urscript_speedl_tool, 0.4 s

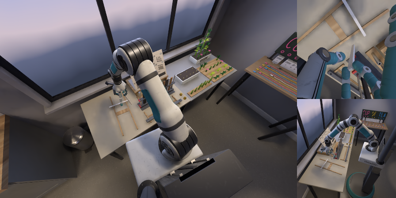R -227 768 558, 0 100 0, 90 1 43, 22, tips 0 -17 146, 105 -34 136, 13 16 146, -13 15 146, -108 -36 133. Base. Camera 1015, 0 83 55, 100 0 0

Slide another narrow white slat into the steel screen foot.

speedl(in_tool([0.001, 0.007, -0.019, 0.00, 0.00, 0.00]), a=5)
rq_move(223)
set_thumb([0.000, 0.000, 0.000])
set_index([0.000, 0.000, 0.000])
set_middle([0.000, 0.000, 0.000])
set_ring([0.000, 0.000, 0.000])
set_little([0.000, 0.000, 0.000])
set_base([0.000, 0.000, 0.000])
